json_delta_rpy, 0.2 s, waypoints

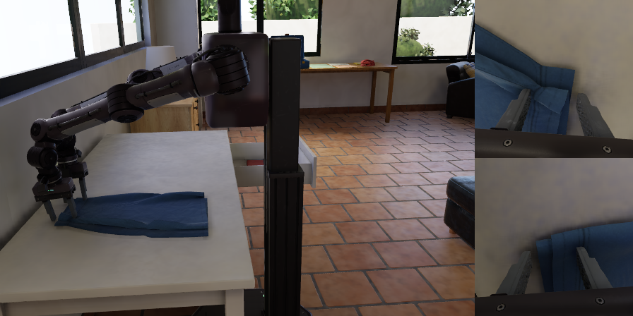R 611 -65 198, -10 14 -99, -99 -1 10, 55. L 607 71 198, -10 -13 -99, 99 1 -11, 56. Base. Camera 119 1299 771, -6 -95 -31, -100 6 -2

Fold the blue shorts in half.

{"right": {"position": {"x": -0.2, "y": 0.3, "z": -3.9}, "rotation": {"roll": 0.0, "pitch": -0.1, "yaw": 0.0}}, "left": {"position": {"x": -0.1, "y": -0.3, "z": -3.0}, "rotation": {"roll": -0.1, "pitch": 0.5, "yaw": 0.1}}, "base": {"forward": -0.6, "left": 0.5, "turn_left": 0.0}}
